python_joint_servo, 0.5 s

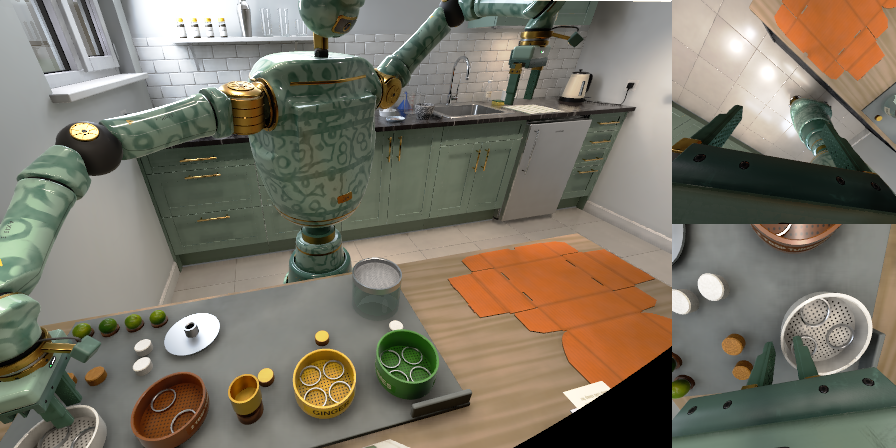R joints 82 86 -114 56 -86 69 -125, 292 -723 868, 1 0 -100, 94 -35 1, 26. L joints -9 135 18 96 164 -101 49, 424 392 1232, 0 0 -100, 0 -100 0, 110. Torso joints 358. Base. Camera 781 -557 1366, -66 55 -51, 64 77 -2
right.servo_j([1.437, 1.499, -1.989, 0.969, -1.498, 1.204, -2.187])
right.gripper.move(0.026)
left.servo_j([-0.150, 2.352, 0.315, 1.681, 2.861, -1.769, 0.850])
left.gripper.move(0.110)
torso.move(0.358)
base.move(0.000, 0.000, 0.000)

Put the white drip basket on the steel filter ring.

right.servo_j([1.414, 1.481, -1.996, 0.947, -1.461, 1.182, -2.195])
right.gripper.move(0.000)
